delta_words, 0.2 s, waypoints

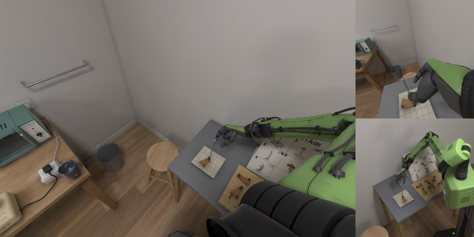R 213 597 418, -58 76 -29, -34 9 93, 18, tips 15 24 125, 16 70 125, 6 44 74, -10 41 66. Base. Head -29 46. Camera 794, 0 72 70, 100 0 0

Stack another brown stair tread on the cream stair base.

R right 14 down 17 near 15 tipaway 0 open 1t500501500i500500500m500500500r500500500
